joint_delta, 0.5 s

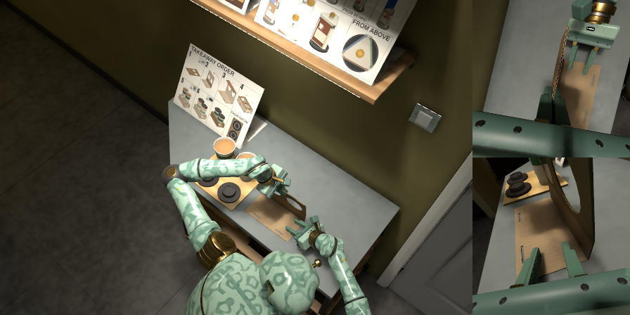R joints 77 -4 -76 73 -109 48 -50, 506 255 17, -8 86 -51, 100 9 1, 36. L joints 70 87 -34 130 -114 87 -62, 507 333 171, 44 -25 -86, -89 -23 -39, 2. Torso joints 112. Base. Camera -121 -254 1615, 33 46 -82, 81 -59 -1

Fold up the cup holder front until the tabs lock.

R502497492490492503503500 L485444480441424463477498 T499 B500500500
